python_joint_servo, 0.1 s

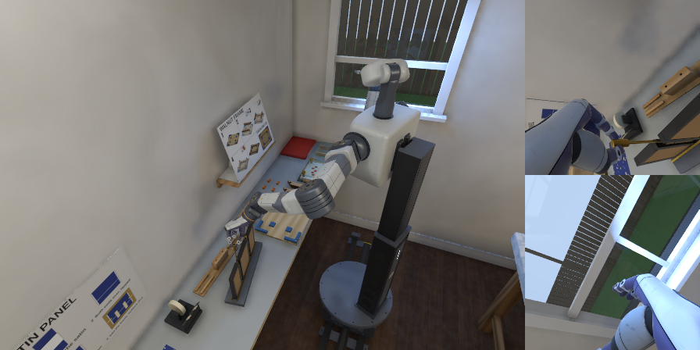R joints 34 15 29 143 -16 -96 102, 444 -499 637, 98 -20 5, -18 -93 -31, 96, tips 15 -12 123, 21 106 124, 4 106 125, -13 107 122, -28 104 102. L joints 63 114 -99 118 26 -54 64, 267 662 278, -26 41 -87, -84 -54 0, 1, tips 15 -36 124, 16 -59 125, 7 -45 62, -10 -43 56, -22 -42 51. Torso joints 889. Base. Camera -433 1087 1245, 60 -52 -61, -69 -72 -6
right.servo_j([0.589, 0.260, 0.502, 2.490, -0.275, -1.679, 1.779])
right.gripper.move(0.096)
right.move_thumb(0.015, -0.012, 0.123)
right.move_index(0.021, 0.106, 0.124)
right.move_middle(0.004, 0.106, 0.125)
right.move_ring(-0.013, 0.107, 0.122)
right.move_little(-0.028, 0.104, 0.102)
left.servo_j([1.094, 1.986, -1.728, 2.066, 0.450, -0.947, 1.113])
left.gripper.move(0.001)
left.move_thumb(0.015, -0.036, 0.124)
left.move_index(0.016, -0.059, 0.125)
left.move_middle(0.007, -0.045, 0.062)
left.move_ring(-0.010, -0.043, 0.056)
left.move_little(-0.022, -0.042, 0.051)
torso.move(0.889)
base.move(0.000, 0.000, 0.000)

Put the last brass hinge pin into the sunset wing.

right.servo_j([0.579, 0.255, 0.506, 2.492, -0.274, -1.671, 1.781])
left.servo_j([1.137, 1.963, -1.806, 2.044, 0.400, -0.937, 1.148])
left.move_thumb(0.016, -0.044, 0.122)
left.move_index(0.017, -0.051, 0.123)
left.move_little(-0.021, -0.042, 0.051)
torso.move(0.891)
